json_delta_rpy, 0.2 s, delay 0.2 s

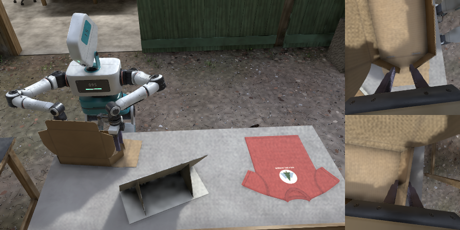R 450 -131 837, 9 -1 -100, -11 -99 0, 30. L 498 182 870, 7 0 -100, -99 11 -7, 51. Base. Camera 1574 484 2045, -75 1 -66, 3 100 -2

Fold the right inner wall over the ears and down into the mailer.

{"right": {"position": {"x": -0.6, "y": 0.2, "z": -3.8}, "grip": 0.26}}
